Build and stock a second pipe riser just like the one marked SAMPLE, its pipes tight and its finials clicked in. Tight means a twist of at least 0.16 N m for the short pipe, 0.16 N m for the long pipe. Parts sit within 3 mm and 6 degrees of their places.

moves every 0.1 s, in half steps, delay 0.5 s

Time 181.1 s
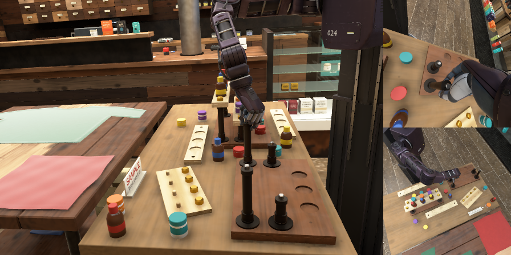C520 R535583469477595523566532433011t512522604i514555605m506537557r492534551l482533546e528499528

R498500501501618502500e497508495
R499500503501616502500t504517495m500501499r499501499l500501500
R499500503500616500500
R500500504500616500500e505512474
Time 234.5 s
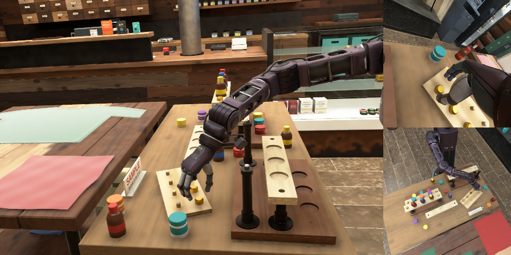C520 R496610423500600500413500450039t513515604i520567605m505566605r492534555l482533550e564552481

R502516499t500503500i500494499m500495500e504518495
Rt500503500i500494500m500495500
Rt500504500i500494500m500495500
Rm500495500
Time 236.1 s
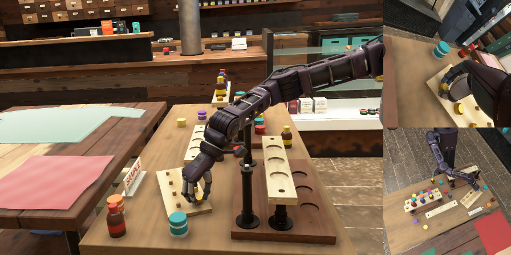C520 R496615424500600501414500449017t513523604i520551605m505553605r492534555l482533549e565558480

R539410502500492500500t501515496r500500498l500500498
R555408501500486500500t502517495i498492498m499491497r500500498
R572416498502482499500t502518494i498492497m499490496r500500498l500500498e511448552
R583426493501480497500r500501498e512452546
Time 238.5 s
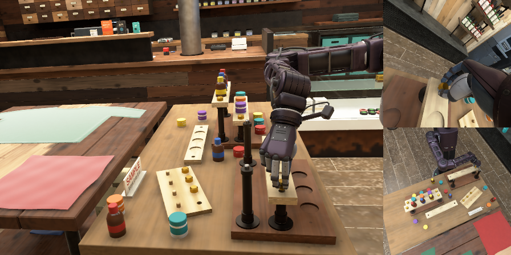C520 R541588394499600501450501413015t513524604i520550605m505552605r491536547l482535542e563544481

hold
hold
R502500499
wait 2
R503502501
R503506501
R503508501
R502508499
R502508499
R502508499
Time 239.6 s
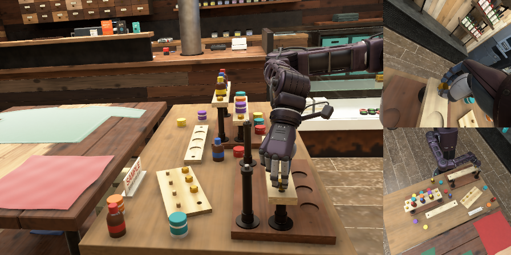C520 R541588394499600501450500413015t513524604i520550605m505552605r491536547l482535542e563544481

R502508499
R502508499
R502510499
R502510499t500518494r500501500
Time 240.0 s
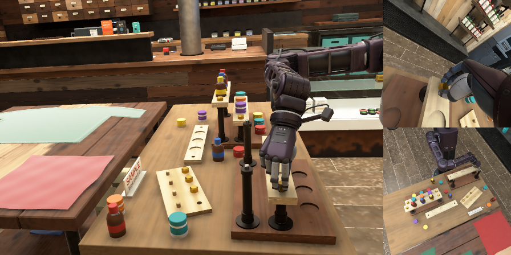C520 R541590394499600501450500413015t513524604i520550605m505552605r491536547l482535542e563545481

R502500499
hold
hold
hold
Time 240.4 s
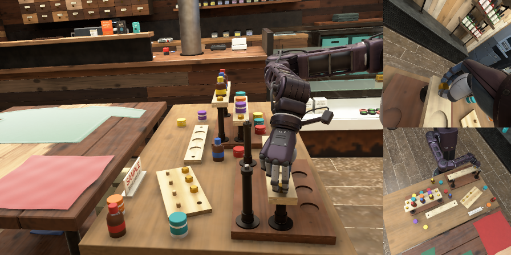C520 R541591394499600501450500413015t513524604i520550605m505552605r491536547l482535542e563546481

hold
hold
Rt501515496i498493498m500492497
R502502499t500506498i499497499m500497498
R502500499t500499500i500501500m500501500
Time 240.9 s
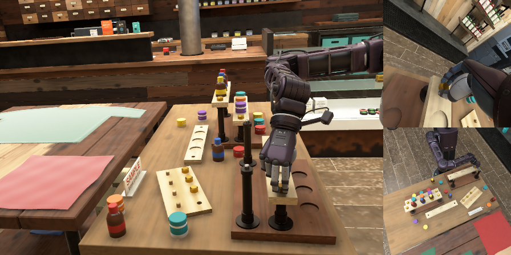C520 R541591394499600501450500413015t513523604i520550605m504553605r491536547l482535542e563546481

R502496499t500497500i500503500m500503500
R500476500t500496500i500505500m500504500
R501454502t500486500i501517500m500515500r500498502l500499503
R500434512498504501500t500489500i500515500m500513500r500499503
R494424525500508500500t500493500m501509500r500498506l500498505
R489434547500516500500r500500504l500499502
R481454568500526500500r500500502
R471480582499532498500r500500502l501500501
R463500584499536498500
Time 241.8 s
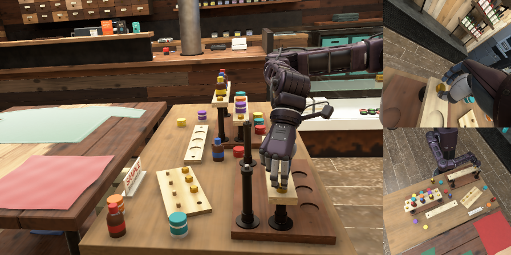C520 R541588395499600501450501413022t513520604i520554605m504556605r491536547l482535542e563543481

R455520580502538499500e520506551
R453532572502536499500r500500502l500500501e516510537
R447538563500536500500l500500501e512516528
R441542557500536500500l500500501
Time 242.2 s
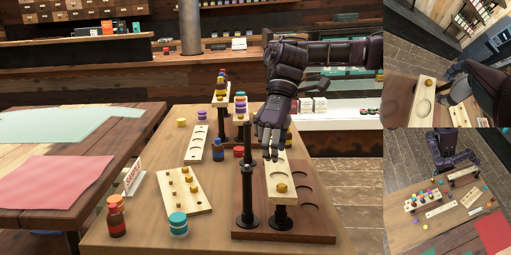C520 R539574404499600500440500420044t513511604i520568605m505568605r491535552l481533547e564536489

R435546550500534500500l500500501
R430548543501534502500r500499500l500500501
R428550535501534502500
R424552529501534502500
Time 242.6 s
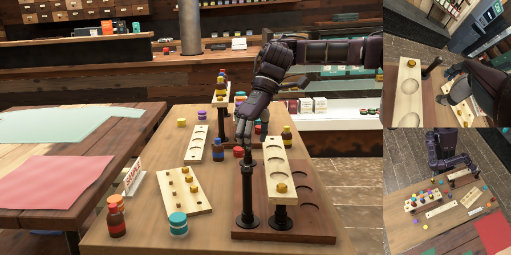C520 R530577421500600500422500438044t513511604i520568605m505568605r491534554l482533548e568537500

R420558523501532502500
R423562517501530502500
R435562509501524502500e486530447
R450560503501518502500e491528451
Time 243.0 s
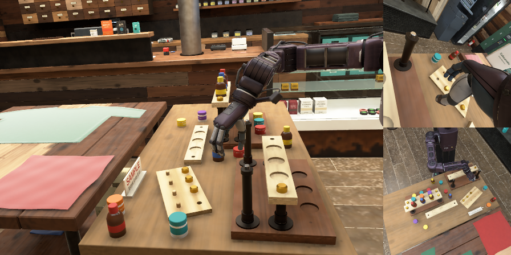C520 R516586432501600499409500459044t513511604i520568605m505568605r492534555l482533549e569542502

R471552499501512502500e493522462
R487542498e498522478
R496522498
hold
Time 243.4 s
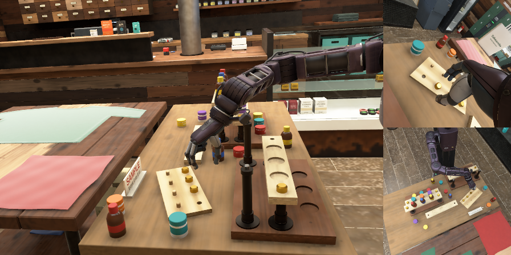C520 R500598437501600500402501481044t513511604i520568605m505568605r492533555l482533550e567549494

hold
hold
hold
R502510499t500505500i500495500m500495500
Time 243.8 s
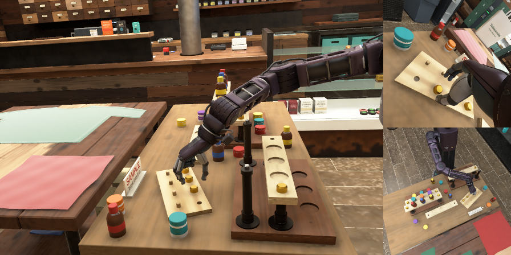C520 R492609438501600500400501491044t513511604i520568605m505568605r492533555l482533550e565554486

R502522499
R502524499t500505500i500495500m500495500
R502518499t500504500i500495500m500495500
R502510499t500504500i500495500m500495500
R502504499t500504500i500495500m500495500
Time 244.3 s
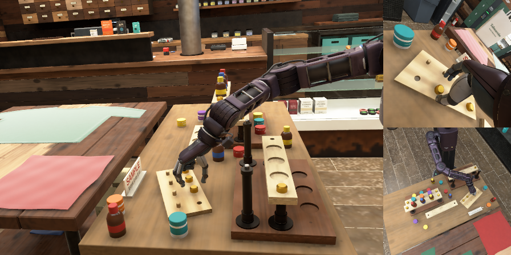C520 R492610438500600500400500491044t513511604i520568605m505568605r492533555l482533550e565555486

Rt500504500i500495500m500495500
Rt500504500i500495500m500495500
Rt500504500i500495500m500495500
Rt500504500i500495500m500495500
